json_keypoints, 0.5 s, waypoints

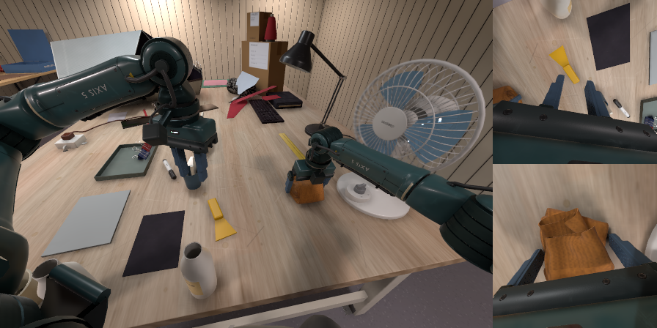R 606 -1 776, 18 9 -98, 47 -88 0, 110. L 359 242 960, 0 0 -100, -1 100 0, 36. Base. Head 20 36. Camera 112 30 1203, 76 28 -59, 34 -94 0
{"right": {"points": [584.7, -12.8, 893.1, 575.7, 55.8, 775.5, 637.2, -58.7, 775.8]}, "left": {"points": [358.8, 241.6, 1079.7, 358.8, 269.9, 959.7, 359.2, 213.7, 959.7]}, "base": [0.0, 0.0, 0.000], "head": [0.350, 0.627]}

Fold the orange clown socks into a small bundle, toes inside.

{"right": {"points": [585.4, -12.1, 893.2, 580.6, 47.4, 775.4, 632.1, -50.2, 775.7]}, "base": [0.1, -0.2, 0.000]}
